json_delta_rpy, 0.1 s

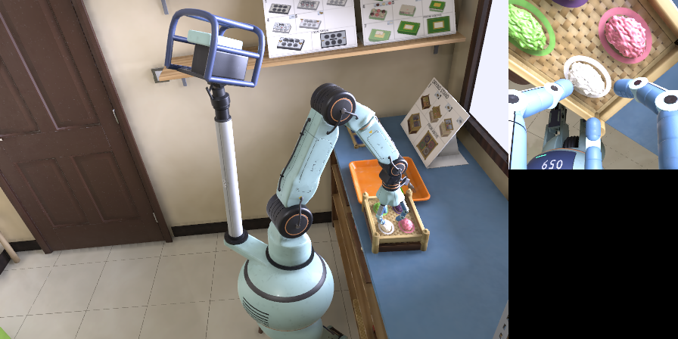R 333 -179 127, 4 1 -100, -65 -76 -3, 50, tips 0 -33 146, 28 17 146, -29 16 146. Base. Camera -710 -619 1181, 55 60 -58, 66 -74 -14

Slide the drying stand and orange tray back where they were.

{"arm": {"position": {"x": -4.5, "y": -7.0, "z": 2.2}, "rotation": {"roll": 0.3, "pitch": -1.7, "yaw": 3.3}}}
